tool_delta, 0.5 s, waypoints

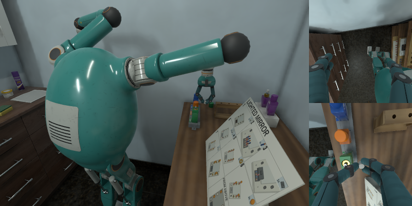R 271 404 828, 4 100 -1, 96 -4 -28, 4, tips 0 -12 144, 12 9 146, -12 10 146. L -450 240 1116, 0 100 0, 90 0 -43, 126, tips 0 75 145, 12 -74 147, -12 -74 147. Base. Camera 559, -1 45 90, 100 3 0

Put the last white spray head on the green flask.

R478458500501499500496t500505498i500496499m500494498 B500500500
